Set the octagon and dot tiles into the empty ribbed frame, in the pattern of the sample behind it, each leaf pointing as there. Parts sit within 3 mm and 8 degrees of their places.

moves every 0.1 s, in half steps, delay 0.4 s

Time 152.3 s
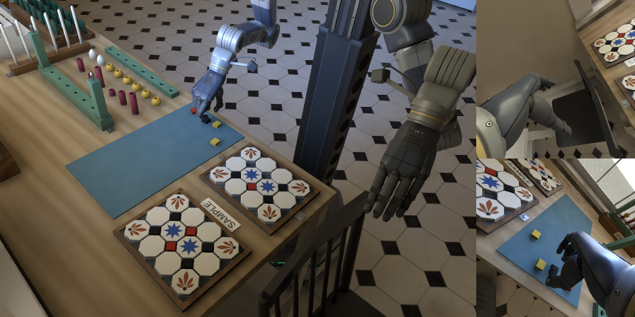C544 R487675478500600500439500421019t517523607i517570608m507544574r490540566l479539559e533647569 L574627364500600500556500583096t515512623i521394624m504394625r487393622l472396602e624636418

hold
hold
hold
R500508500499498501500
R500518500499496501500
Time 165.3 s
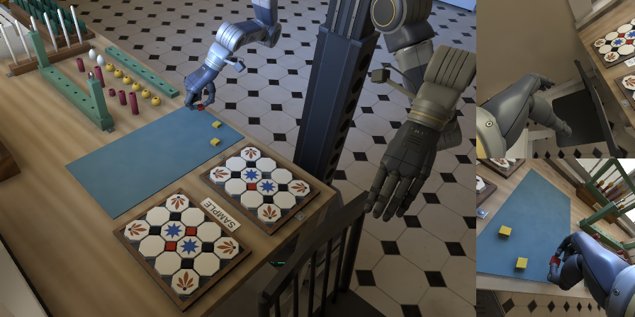C544 R481674485500600500415500447008t518530607i518562608m507544567r490540560l479539555e533648567 L574627364500600500556500583096t515512623i521394624m504394625r487393622l472396602e624636418

R552498434500466500500
R552498434499466499500
R552498434497464500500r499502499l500501500
R551500432497464500500
R552500431499464499500
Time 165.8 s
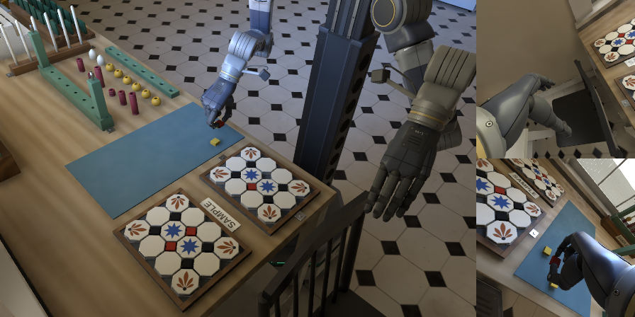C544 R495674466500600501435500424008t518530607i518562608m507544564r490541557l478540552e527653555 L574627364500600500556500583096t515512623i521394624m504394625r487393622l472396602e624636418

R555498428499466499500
R558500425500466500500
R559502424500466500500
R554508432499472499500
R546514444497480500500e508492455
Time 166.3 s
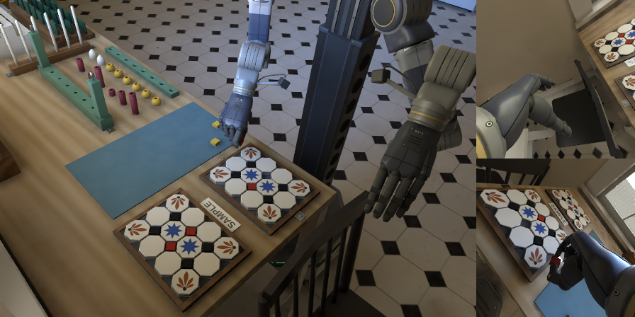C544 R511674445500600500468500405008t518530607i518562608m507545563r490543556l478542551e525655540 L574627364500600500556500583096t515512623i521394624m504394625r487393622l472396602e624636418

R532516461497486500500
R519512480499492499500
R507506493
hold
hold
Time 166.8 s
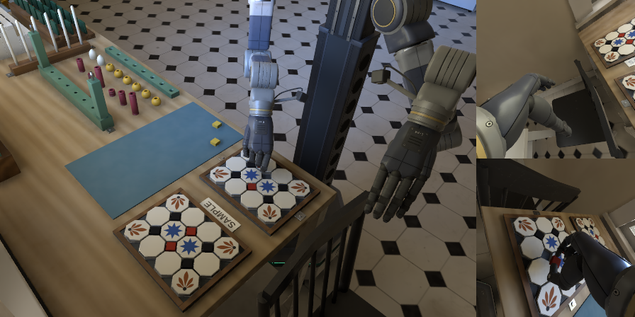C544 R525675426500600501494501400008t518530607i518562608m507545563r490543556l478542551e525654522 L574627364500600500556500583096t515512623i521394624m504394625r487393622l472396602e624636418

hold
R500500503
hold
hold
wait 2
R497506503505498486500
